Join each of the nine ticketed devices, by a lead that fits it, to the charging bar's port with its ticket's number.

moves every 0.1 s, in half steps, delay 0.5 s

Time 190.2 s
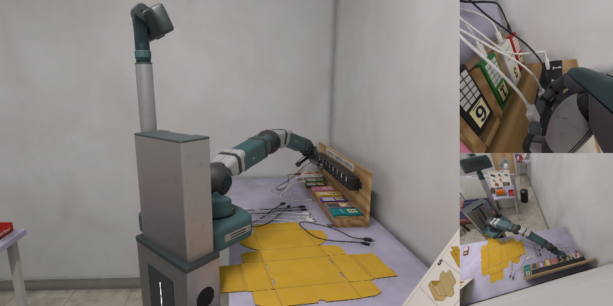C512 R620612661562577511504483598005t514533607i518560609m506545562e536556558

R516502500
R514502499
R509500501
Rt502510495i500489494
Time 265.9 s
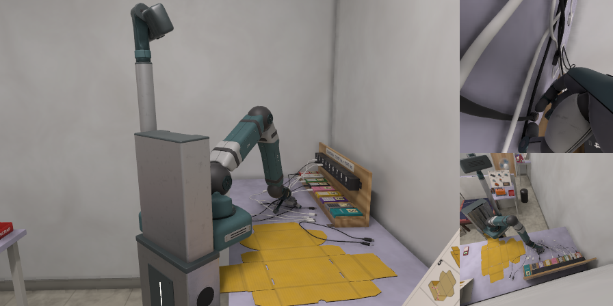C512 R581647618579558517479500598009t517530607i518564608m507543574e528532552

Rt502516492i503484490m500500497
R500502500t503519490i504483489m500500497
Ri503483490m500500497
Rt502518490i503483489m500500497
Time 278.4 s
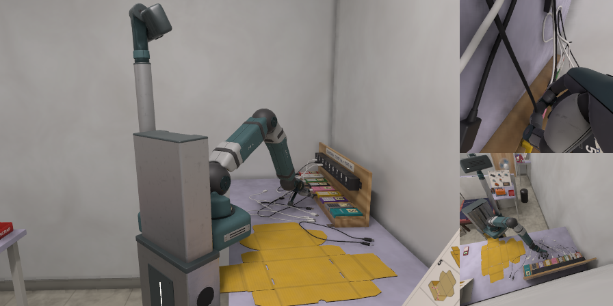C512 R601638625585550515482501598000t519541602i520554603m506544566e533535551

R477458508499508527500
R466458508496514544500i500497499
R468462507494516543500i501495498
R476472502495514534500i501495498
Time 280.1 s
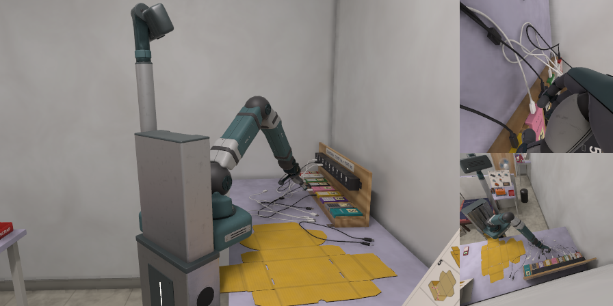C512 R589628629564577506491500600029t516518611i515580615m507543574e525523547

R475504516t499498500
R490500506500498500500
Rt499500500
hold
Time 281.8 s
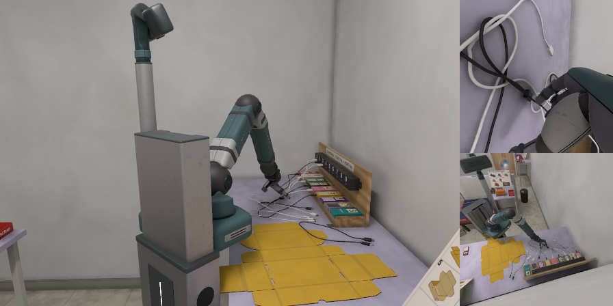C512 R565637628565576510473510596049t515503624i516590625m507543574e517521550

R489504512
R491508511500498500500
R492510514500498500500
R494508519500498500500i500501500
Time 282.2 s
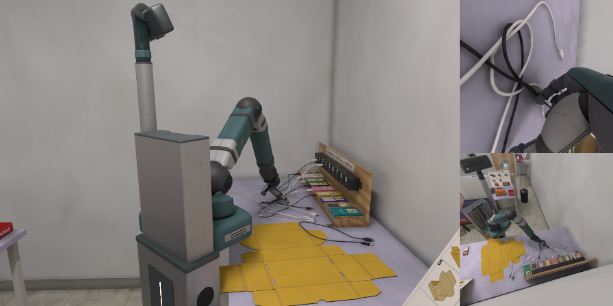C512 R563642628564576510471512595049t515503624i515590625m507543574e517523552

R497506526500496500500
R501504531
R507502532i501503500
R512502532
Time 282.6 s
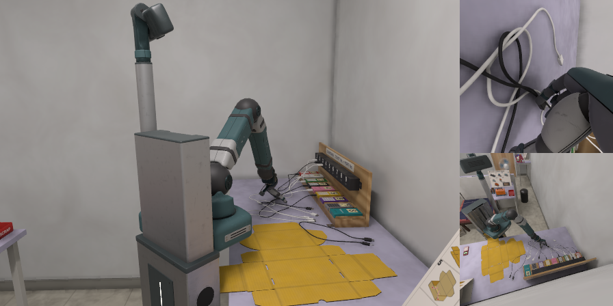C512 R561643631564576511469512594048t515503624i515590625m507543574e516525554

R515502534i501504500
R514502531i501504500
R513502526i501504500
R510502515
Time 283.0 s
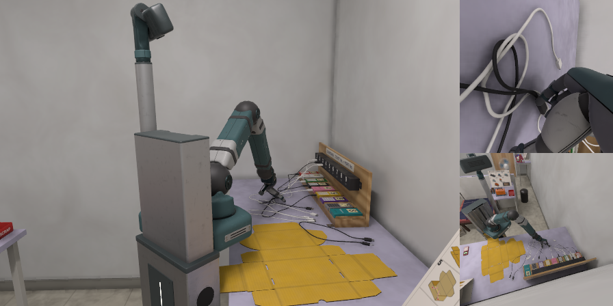C512 R560643637564576513468511594047t515503624i514588625m507543574e516527556

R506504506498500499500i501504500
hold
Ri501503499
R505502499
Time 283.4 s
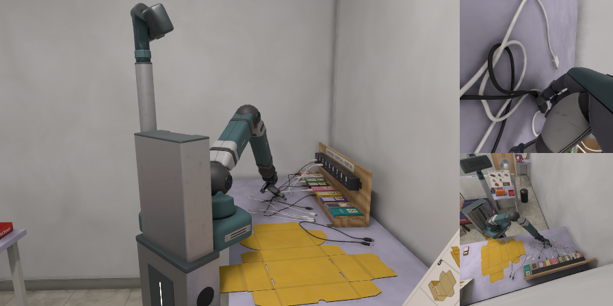C512 R563643643564576513467511594048t515503624i515590626m507543574e517531558

R507496492
R507486488
R507468492500502500500i501502500
R507454504502502501500i500499500
R508456526508506502500i499498500
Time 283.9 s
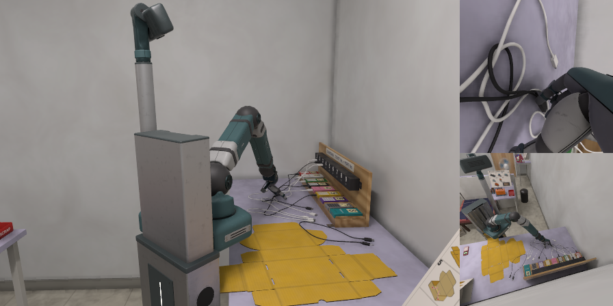C512 R563643645564576513467511594048t515503624i515590626m507543574e517532559

R513468546515508506500
R511480545515508506500
R508488534511506504500
R503494518
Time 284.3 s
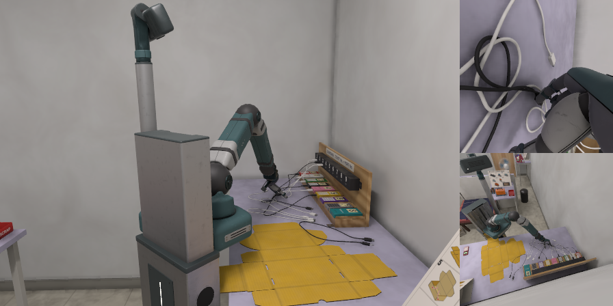C512 R564640644564576513468512594050t515503624i516593625m507543574e517529557

hold
hold
hold
hold
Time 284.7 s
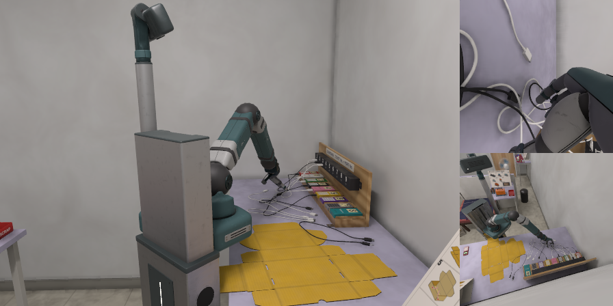C512 R566633651562577515472503596049t515503624i515591625m507543574e516529557

R493500484500504504500t500501499i500496497
R482500467499506509500t501508493i501487483
R473498450499508513500t501512484i501488483
R469500438498512515500t500510484i501491487
R465500432497512517500t500508488i501491496
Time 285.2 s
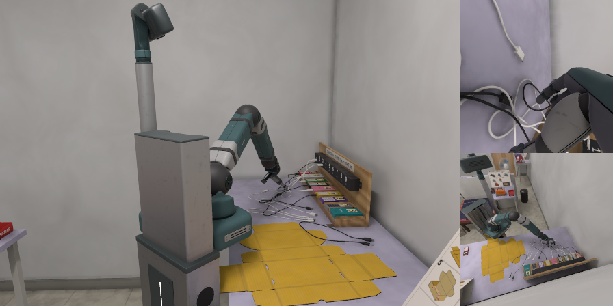C512 R566632653562577517473500596049t515503624i515591625m507543574e517531558

R465500432496512519500t501510495i501495499
R464500433496514519500t501508498i501495500
R467500437496512516500t500503499i500495500
R474500448495510513500
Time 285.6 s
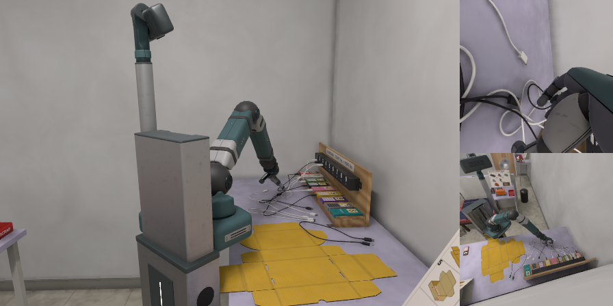C512 R563632647558580514477499597034t516512618i516578611m507543574e515526555

R482500462497508510500t500499500i500497500
R492502482t501503500
R499500495499502502500
Rt500501500
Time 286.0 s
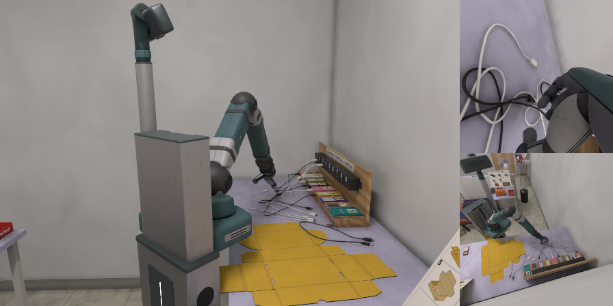C512 R555632632548587508487498599019t517523606i517571607m507543574e512517549

Rt500502500i501496499m500500499
R501500503501498498500t500505500i500495500m499500500
R507502520501494494500t500509500
R514502540503488488500t500504500i500496501
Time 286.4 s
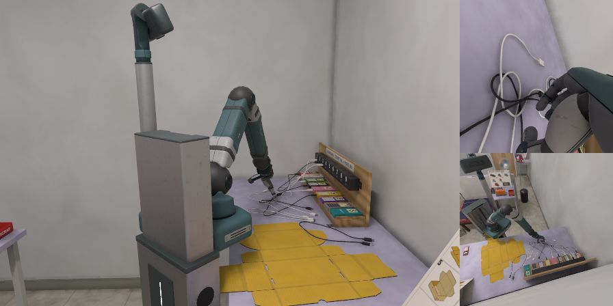C512 R550632624542590504493499600016t517524606i517567607m507543574e511513545

R521504563505482480500t500502500i500496500
R524504578506478473500
R526506584507476472500t500502500i500498500
R525504581507478472500t501500500i500499500
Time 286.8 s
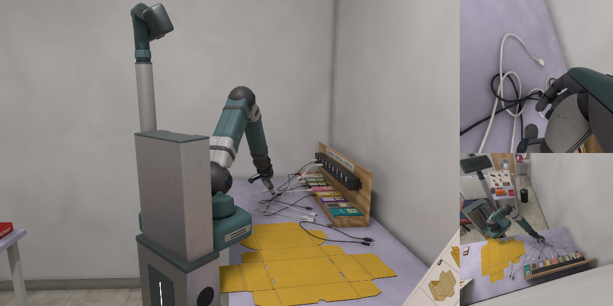C512 R550632624542590504493500600012t517527606i518564607m506543574e511513545

R519502567504482477500t501503499i501495498m500501499
R512502548504488481500t500502500i500499500m500501501
R506502526503492490500t500503499i500497499m501500500
R501500510502498497500t500500501i500502501m500500501
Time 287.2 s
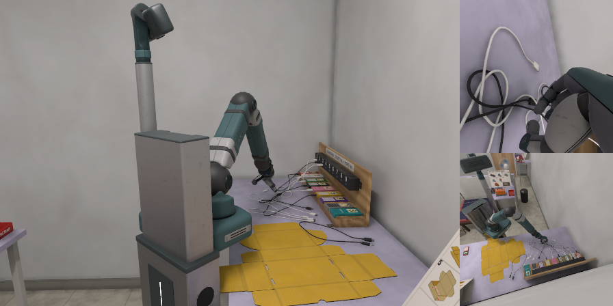C512 R555633637553584512480499598005t517532606i518560608m506543574e512520551

hold
hold
hold
hold
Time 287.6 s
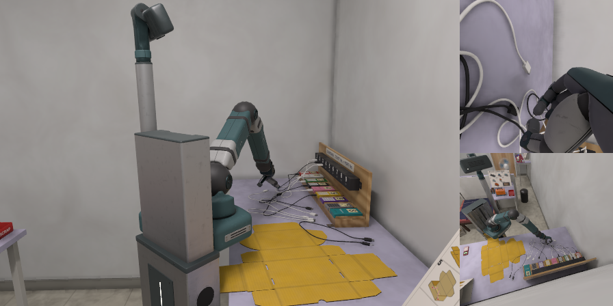C512 R560633652565573522467501595001t518534606i519557607m506544573e514528558

R502514504501500498500
R506530510502498497500
R507540511502498497500
R506540510502498497500
R503536506
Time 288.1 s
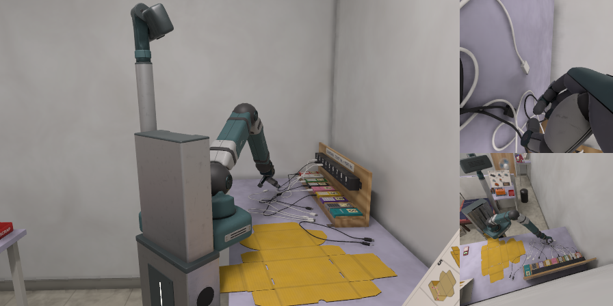C512 R560633653566572523466500594002t518535607i519559608m506544574e514529558

R501530503
R500526500
R500522500
R500514500
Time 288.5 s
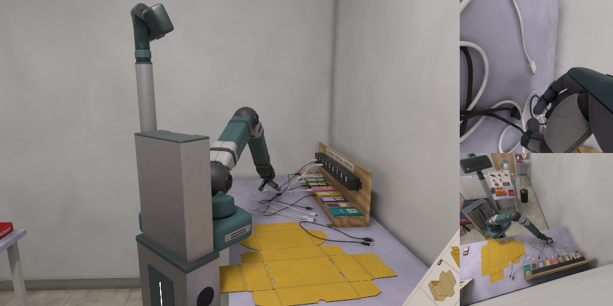C512 R561639655567571524466500594002t518534607i519559608m506544574e515534561

hold
Ri499501500
hold
Rt500505500i500496501
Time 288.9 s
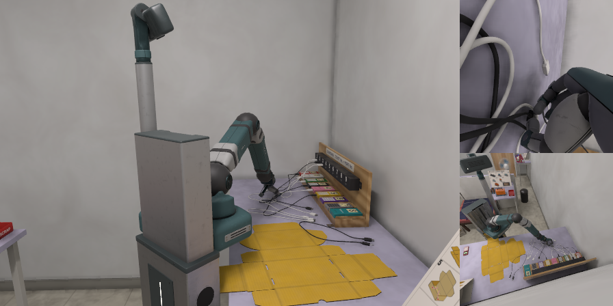C512 R562646655567570525465500594002t518534607i519559608m506544574e516539563

R501502498
R501500498i501495501
Ri501494499
Rt500503500i501494499
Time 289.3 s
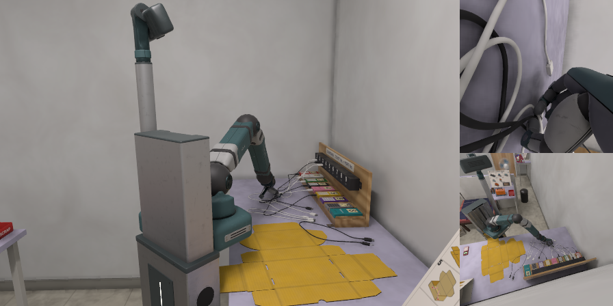C512 R562647656567570525465500594002t518534607i518559607m506544574e517541564

Ri500499499
Rt500504499
R501502498t500505499i500500499
R498492496
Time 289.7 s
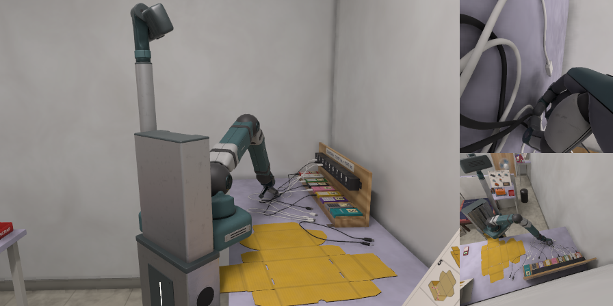C512 R562647656567570525465500594000t518539607i519556609m506543574e516540564

R495482493t500504500
R491476483
R485474473500498500500t501506495i501492495m500500499
R486462471t502514490i503485490m500500497
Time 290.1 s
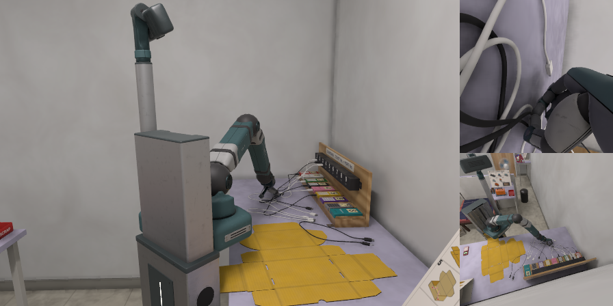C512 R562647656567570525465500594000t518541607i519555608m506543574e516540564

R492454474500500500500t504519485i505480486
R499452478m500500497
R503458483m500500497
R504474489m500500497
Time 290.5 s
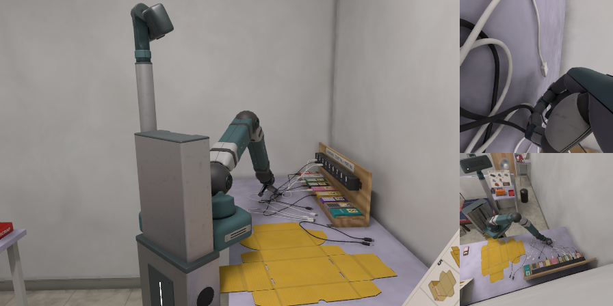C512 R560643653567570525465500594000t517544607i519556609m506544574e516537562

R503490495m500500497
R501500498500500500500m500500497
Rm500500497
Rm500500497
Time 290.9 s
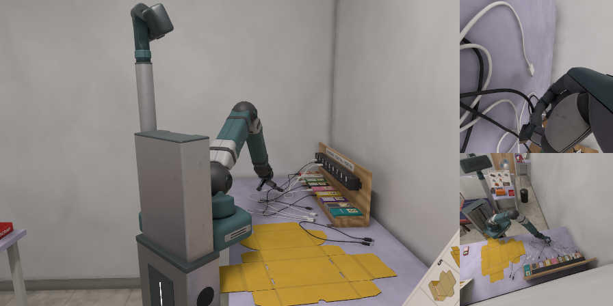C512 R558633648567569525465500594000t518544607i519554608m506544571e514528557

Rm500500497
R515500495499504502500m500501498
R533498487499508502500m500501498
R552498477499510502500
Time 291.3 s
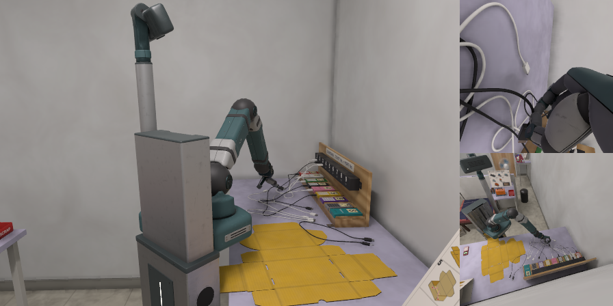C512 R559631647568569525465500594000t518544607i519554608m506544567e513525555

R563500471499512502500
R569500468498514503500
R568500465498514503500
R555514469499512502500
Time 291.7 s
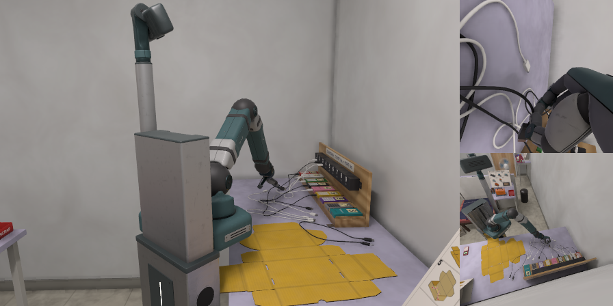C512 R561631646567570524467500594000t518544607i519554608m506544564e514525555

R537532475502508501500
R519542483500506500500
R504546489500502500500
R493540492
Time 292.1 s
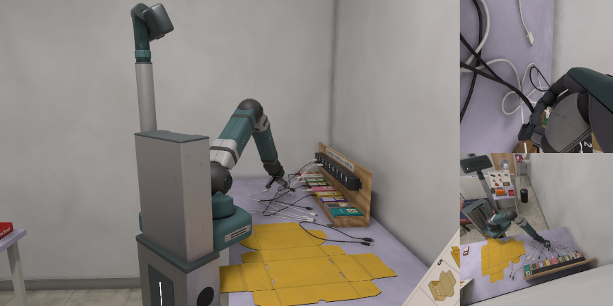C512 R574631640568571516476501597000t518544607i519554608m506545563e519525553

R486534492500498500500
R485528494
R487526495
R490518497
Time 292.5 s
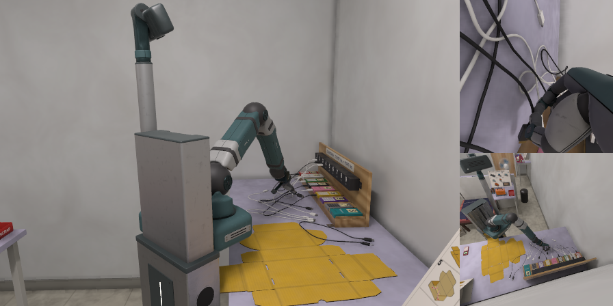C512 R580638635568572513481500598000t518544607i519554608m506545563e523528553

hold
hold
hold
hold
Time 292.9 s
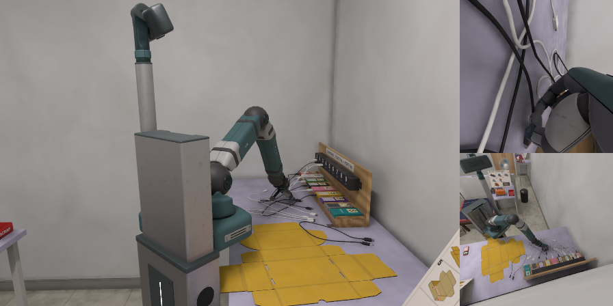C512 R578646633568572514480500598000t518544607i519554608m506545563e524532555

hold
hold
R497500501
hold
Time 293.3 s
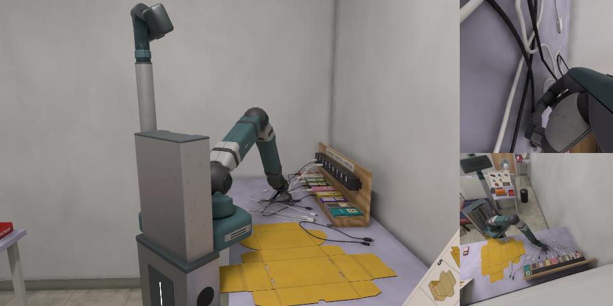C512 R577647633568572514480500598000t518544607i519554608m506545563e524534556

R500500500
hold
hold
Rt503515488i504485488m500500501
Rt501502497i501496495m500499505
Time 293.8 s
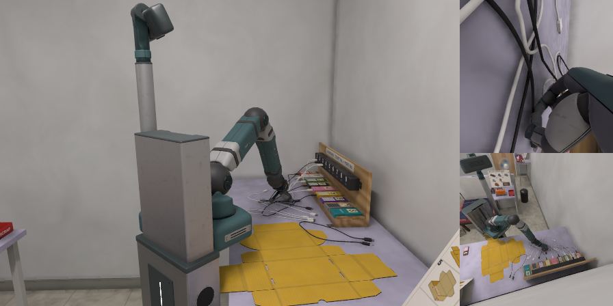C512 R577647633568572514480500598000t518544607i519554608m506545563e524533556

Rt500488500i499509499m500501508
Rt499483500i498513499m500499509
Rt499482501i498514501
Rt499491501i499507501m500499504
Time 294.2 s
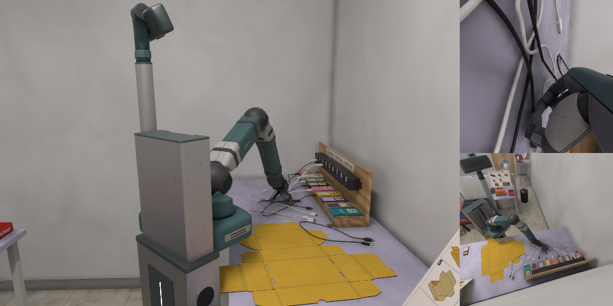C512 R577647633568572514480500598000t518544607i519554608m506545563e524533556

Rt500497500
Ri500499500
R500486500i500499500
R500466500
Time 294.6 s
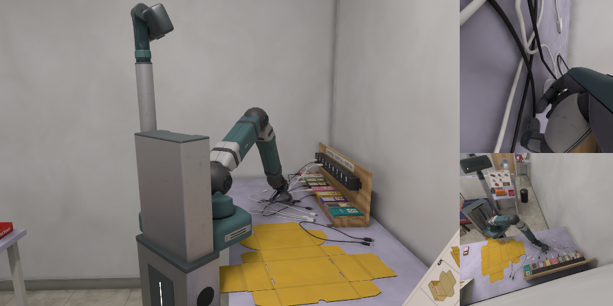C512 R577647633568572514480500598008t517531606i518564607m506544571e524534556

R508444507
R522432517498504503500
R531448522499506506500
R532486521500506504500
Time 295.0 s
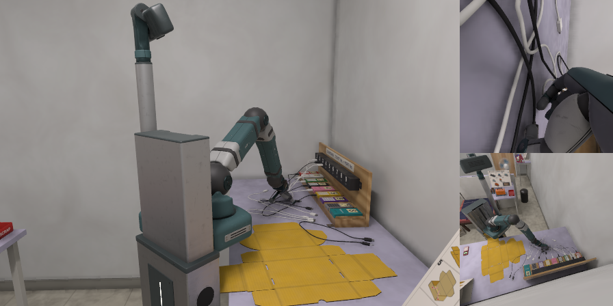C512 R577647633568572514480500598015t517526606i517568608m506543574e524534556

R523508516
R511508509
R502502501500500500500
hold
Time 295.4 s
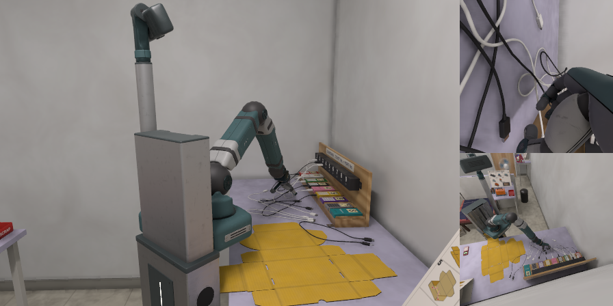C512 R580635636567573512482500598015t517526606i517568608m506543574e523528552

hold
R494496510500498500500
R484488528501494498500
R473478551500490496500
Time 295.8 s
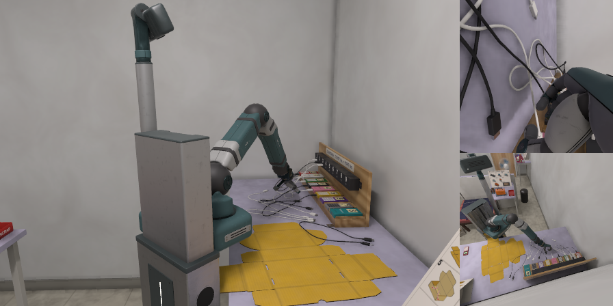C512 R584636638566574511484500599015t517526606i517568608m506543574e524530553

R459470571501486494500
R449472581502482492500
R443482587502482492500
R438496589502482492500
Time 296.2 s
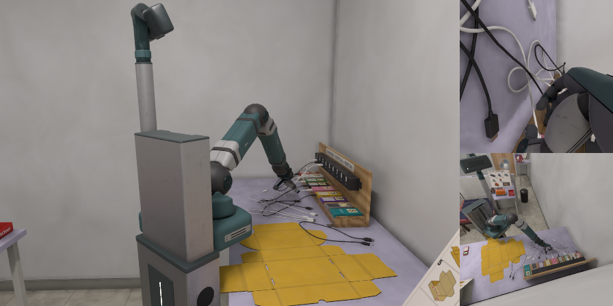C512 R583635640566574512483500598015t517526606i517568608m506543574e524530553

R434508587504482493500
R433520581504482493500
R433528577504484493500
R441528563503486495500
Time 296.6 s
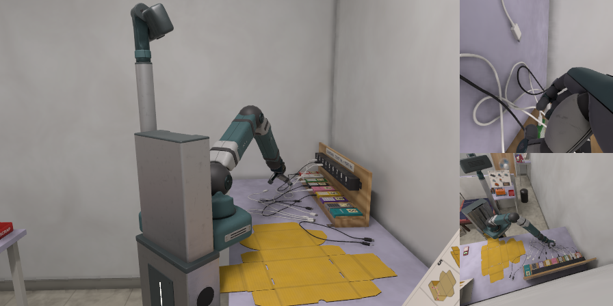C512 R574629655568571520472500596015t517526606i517568608m506543574e520532557

R455520546502490497500
R472512525502494497500
hold
R496500502
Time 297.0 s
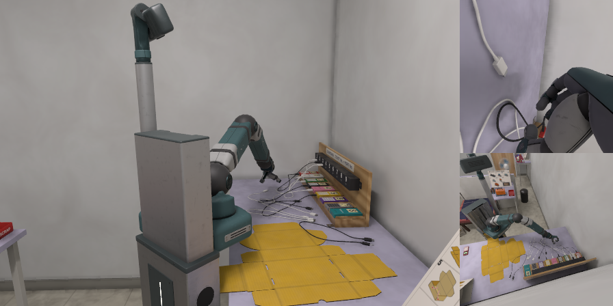C512 R561632674568567530459500591015t517526606i517568608m506543574e514541565

hold
hold
R493508492499500502500
R485518478498500503500
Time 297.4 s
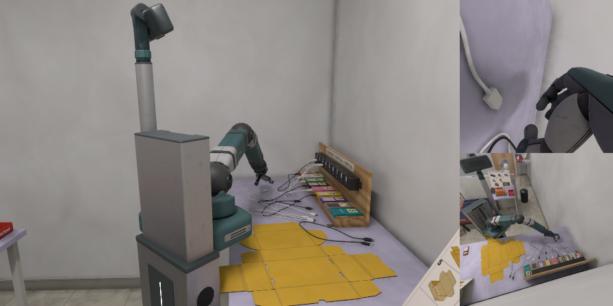C512 R553636683568565535454501589015t517526606i517568608m506543574e511550569

R480530470498500503500
R480542470500500504500
R484546479
R492542491499500502500
R499526497
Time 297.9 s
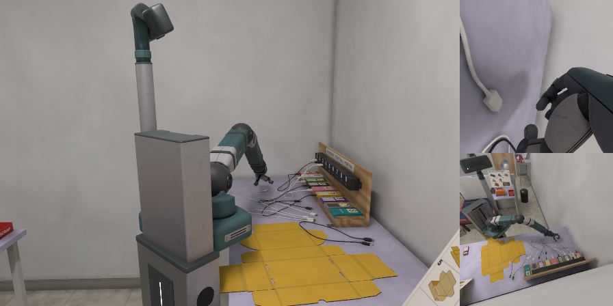C512 R552636682567565535454500589015t517526606i517568608m506543574e510550570

R500510500
R500502500
hold
Rt500501501i500499500
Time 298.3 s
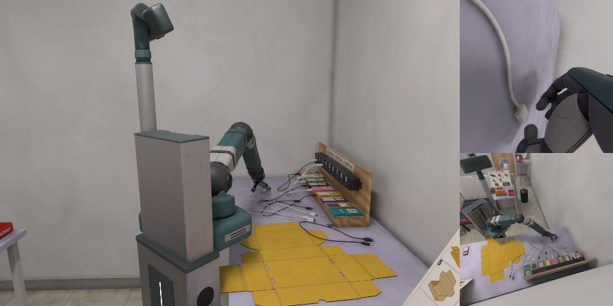C512 R548644677566567535454500589015t517526606i517568608m506543574e510549570

Rt501505500i501495500
hold
R501500498i501495500
Ri500495500
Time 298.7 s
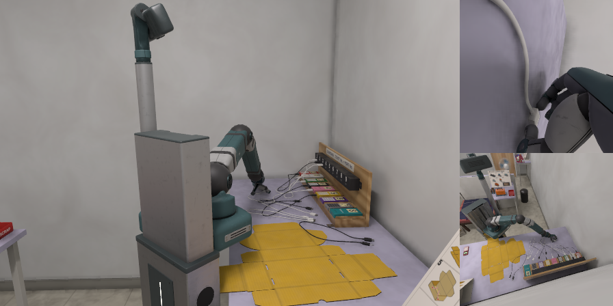C512 R548647676566567534454500589015t517526606i517567608m506543574e510551570

Rt500502500i500495500
Rt500497500i500499500
Rt500505497i501493496m500500499
R502490501t501513494i503487492m500500497
R503468499t502518491i504483489
